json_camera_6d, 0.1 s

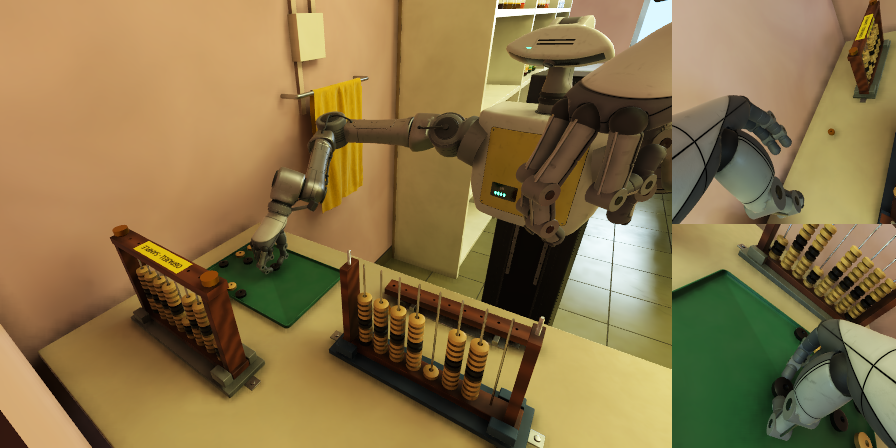R -166 119 945, 6 87 49, -58 43 -69, 11, tips 17 31 122, 18 69 123, 7 47 76, -11 43 68. L 201 -8 282, 6 87 49, 96 -18 19, 54, tips 13 -16 134, 26 -86 135, 6 -86 135, -11 -44 71. Base. Camera 577, -6 -87 -49
{"right": {"position": [-0.166, 0.119, 0.945], "rotation": [0.811, 0.245, -0.532, -0.582, 0.432, -0.689], "gripper": 0.011, "thumb": [0.017, 0.031, 0.122], "index": [0.018, 0.069, 0.123], "middle": [0.007, 0.047, 0.076], "ring": [-0.011, 0.043, 0.068]}, "left": {"position": [0.201, -0.008, 0.282], "rotation": [-0.256, -0.465, 0.848, 0.965, -0.179, 0.193], "gripper": 0.054, "thumb": [0.013, -0.016, 0.134], "index": [0.026, -0.086, 0.135], "middle": [0.006, -0.086, 0.135], "ring": [-0.011, -0.044, 0.071]}, "base": [0.000, 0.000, 0.000]}

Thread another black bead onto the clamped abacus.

{"right": {"position": [-0.151, 0.099, 0.918], "rotation": [0.811, 0.247, -0.530, -0.582, 0.433, -0.689], "gripper": 0.000, "thumb": [0.016, 0.035, 0.121], "index": [0.018, 0.064, 0.121], "middle": [0.007, 0.047, 0.074], "ring": [-0.011, 0.043, 0.066]}, "left": {"position": [0.201, -0.009, 0.282], "rotation": [-0.256, -0.465, 0.848, 0.965, -0.179, 0.193], "gripper": 0.054, "thumb": [0.012, -0.015, 0.134], "index": [0.026, -0.086, 0.135], "middle": [0.007, -0.086, 0.135], "ring": [-0.011, -0.044, 0.072]}, "base": [0.000, 0.000, 0.000]}
